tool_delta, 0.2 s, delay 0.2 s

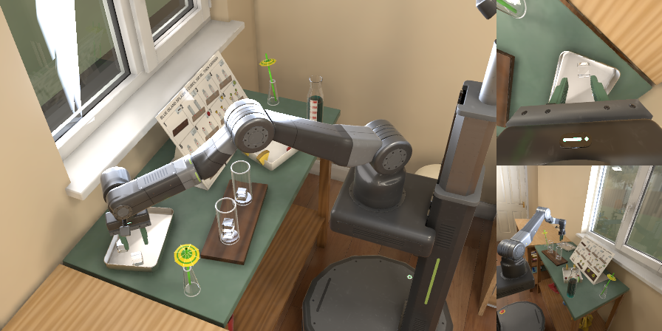R -385 1130 949, 1 100 0, -96 1 -29, 43. Base. Camera 1220, -4 67 74, 100 6 0

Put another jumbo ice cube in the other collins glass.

R500510516499500505500 B500500500
